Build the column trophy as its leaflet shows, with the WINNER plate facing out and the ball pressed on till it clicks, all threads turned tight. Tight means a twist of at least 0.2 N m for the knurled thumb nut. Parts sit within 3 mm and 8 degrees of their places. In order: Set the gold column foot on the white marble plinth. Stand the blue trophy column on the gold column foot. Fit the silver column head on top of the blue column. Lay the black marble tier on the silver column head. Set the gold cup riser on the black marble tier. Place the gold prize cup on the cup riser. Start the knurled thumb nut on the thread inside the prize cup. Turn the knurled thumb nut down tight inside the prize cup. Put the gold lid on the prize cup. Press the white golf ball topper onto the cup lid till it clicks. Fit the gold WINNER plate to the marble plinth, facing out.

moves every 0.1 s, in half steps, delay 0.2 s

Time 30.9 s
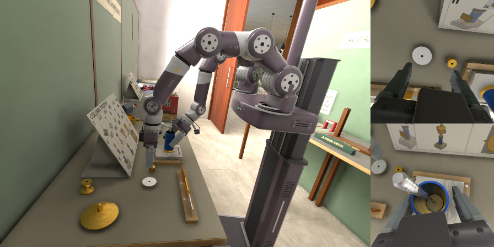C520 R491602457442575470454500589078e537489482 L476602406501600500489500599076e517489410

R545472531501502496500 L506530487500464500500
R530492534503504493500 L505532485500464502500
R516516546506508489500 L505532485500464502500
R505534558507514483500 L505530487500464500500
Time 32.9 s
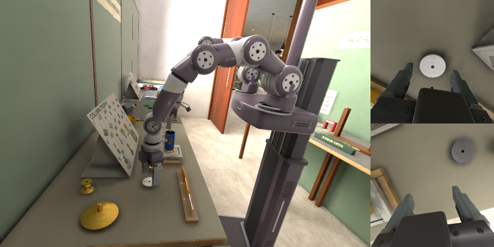C520 R485602511484599500502500600078e525482511 L478616400501600501438500579076e515500405

R492498523499506492500
R488496534500508488500
R480494551499512484500
R478494553499512484500
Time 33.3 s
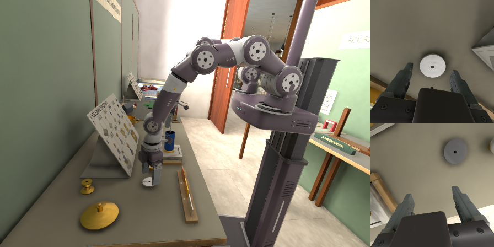C520 R483602516491600500506500600078e523484514 L478616400501600501438500579076e515500405

R484496540500510488500
R494496521501506494500
hold
hold
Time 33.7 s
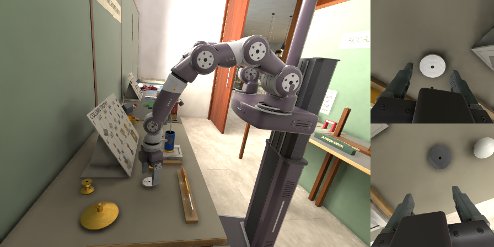C520 R479601524500600500513500599078e521487519 L478616400501600501438500579076e515500405

hold
hold
hold
L498512498
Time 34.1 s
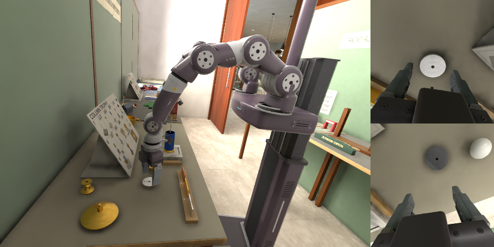C520 R479601525500600500513500599078e521487519 L478616400501600501438500579076e515500405

L496526497
L498530498
L498522498
L500510500
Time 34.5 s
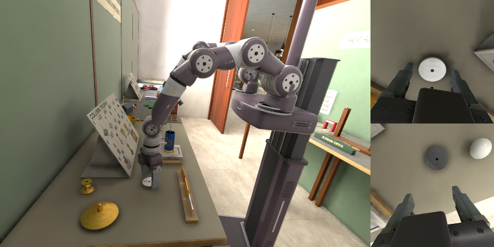C520 R479601525500600500513500599078e521487519 L477621399501600501438500579076e514505405

L502502500
R502498500
L502498500500500502460
L502498500500500502460
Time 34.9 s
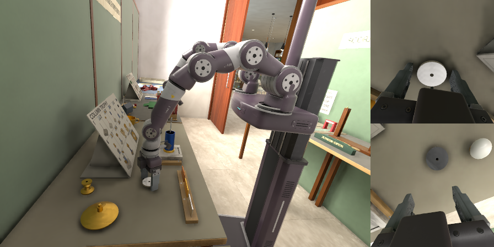C520 R479601525500600500513500599078e521487519 L477622399501600501438500579076e514506405

L502498500500500500460
L502498500500500500490
L502498500500500500490
L502498500500500500490
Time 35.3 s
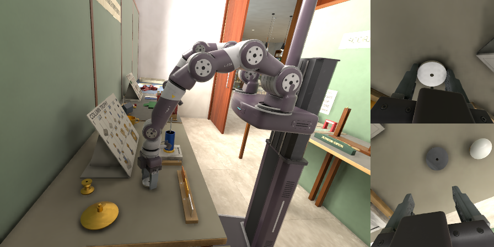C520 R479601525500600500513500599078e521487519 L477622399500600501438499579055e514506405

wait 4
L502478500
L503456505
L505436517
L506426532
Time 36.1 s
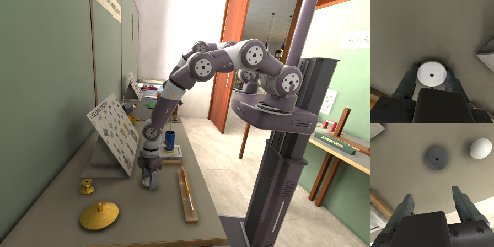C520 R479601525500600500513500599078e521487519 L477620399500600501438499579055e514502405

L507422552
L510424569
L510426579500502498500
L512428579
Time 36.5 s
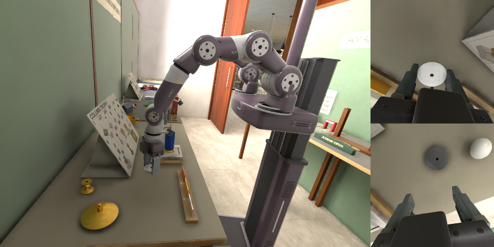C520 R479601525500600500513500599078e521487519 L478603409500600500438499579055e517488412

L511426581
L511426581
L511426581500502498500
L511426581
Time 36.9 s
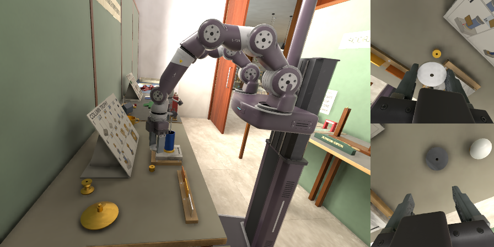C520 R479601525500600500513500599078e521487519 L480588426500600500439500579055e523476422

L511426581
L512428579
L511434573502502500500
L511444563
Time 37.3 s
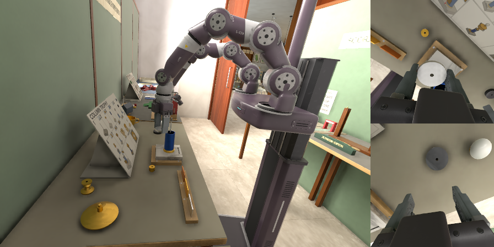C520 R479601525500600500513500599078e521487519 L481575440500600500440500580055e529467430

L512464545
L511478530
L510490514
hold
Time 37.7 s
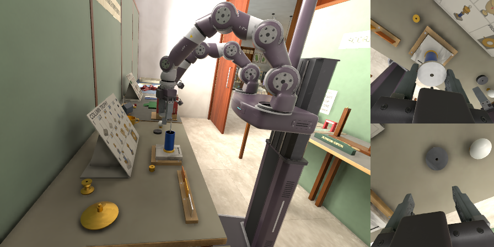C520 R479601525500600500513500599078e521487519 L483566452500600500440500580055e533463435

hold
hold
hold
L513502506
L526506513
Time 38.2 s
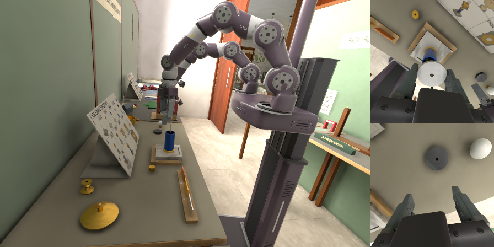C520 R479601525500600500513500599078e521487519 L484565453500600500440500580055e533462435

L534508516
L532508514
L521510508
L510512502
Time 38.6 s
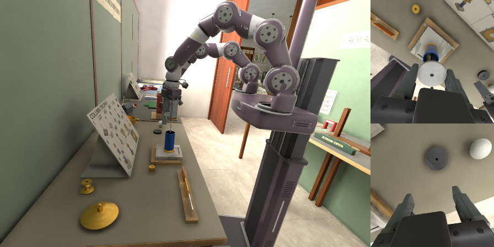C520 R479601525500600500513500599078e521487519 L489567456500600500440500580055e536462437

L504512501
L502510498
hold
L502500498
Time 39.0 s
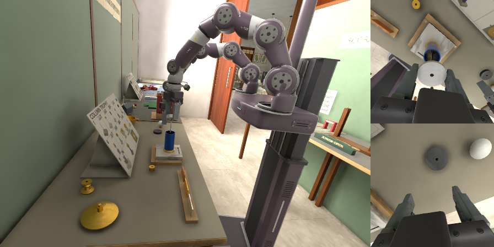C520 R479601525500600500513500599078e521487519 L490570457500600500440500580055e535463438

R502498498
hold
hold
L502520498
L502544498
